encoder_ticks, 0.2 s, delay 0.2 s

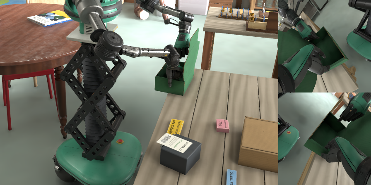R joints 51 49 -76 97 84 -51 -46, 408 -114 853, 0 -9 -100, 10 99 -9, 0, tips 16 42 124, 16 62 124, 7 45 62, -10 43 55, -22 42 51. L joints 42 40 -54 99 75 -74 -54, 420 94 908, 8 14 -99, 11 98 15, 17, tips 15 -24 125, 15 -69 125, 7 -44 74, -10 -40 66, -22 -39 59. Torso joints 357. Base. Camera 608 -1784 1710, -18 86 -48, 97 23 3
2630,2603,1181,3156,3005,1463,1529,0,16,42,124,16,62,124,7,45,62,-10,43,55,-22,42,51,2525,2500,1429,3179,2897,1210,1436,17,15,-24,125,15,-69,125,7,-44,74,-10,-40,66,-22,-39,59,357,0,0,2048

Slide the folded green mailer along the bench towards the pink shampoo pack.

2591,2617,1199,3147,3054,1513,1473,0,15,39,124,16,65,124,7,45,63,-10,42,56,-22,42,51,2470,2485,1471,3027,3030,1245,1250,18,15,-24,125,15,-70,126,6,-44,74,-10,-40,66,-21,-39,59,357,0,0,2048
